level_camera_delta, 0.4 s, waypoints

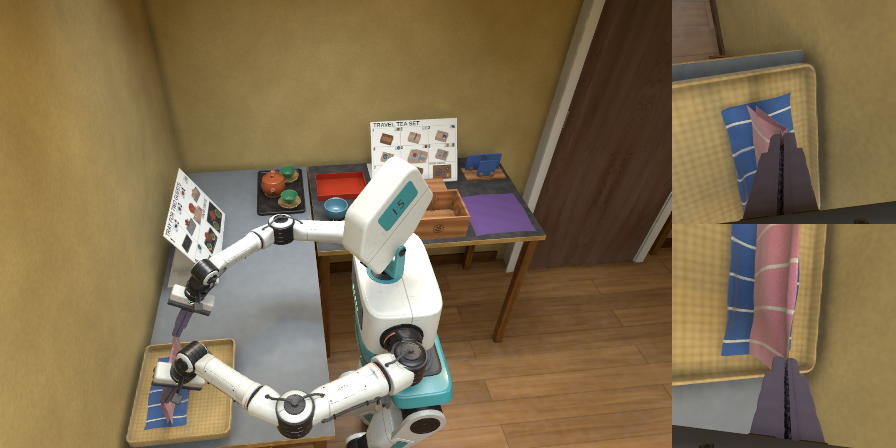R -497 1281 966, -45 88 -16, -89 -46 -1, 2. L -475 1282 740, -47 88 8, -88 -46 -15, 2. Base. Camera 2227, 0 65 76, 100 0 0

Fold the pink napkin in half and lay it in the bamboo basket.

R500500500500500499499 L500499499500500499501 B500500500
